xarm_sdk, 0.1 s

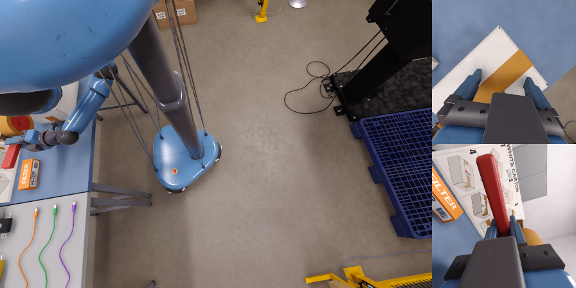R 553 70 1021, 100 -7 0, -1 -11 99, 26. L 523 -287 980, 20 -29 -94, -82 -57 0, 94. Base. Camera -240 488 1692, -3 -33 -94, -98 20 -4
right.set_servo_cartesian([553.2, 70.3, 1020.9, 90.0, -6.2, 85.8])
right.set_gripper_position(239)
left.set_servo_cartesian([522.5, -286.6, 980.3, 179.9, -20.6, -55.1])
left.set_gripper_position(849)
base.move(0.0, 0.0, 0.0)

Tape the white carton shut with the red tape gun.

right.set_servo_cartesian([555.1, 74.8, 1013.9, 90.2, -6.2, 85.8])
right.set_gripper_position(0)
left.set_servo_cartesian([522.1, -285.9, 970.2, 179.7, -20.0, -55.1])
left.set_gripper_position(850)
base.move(0.0, 0.1, 0.0)
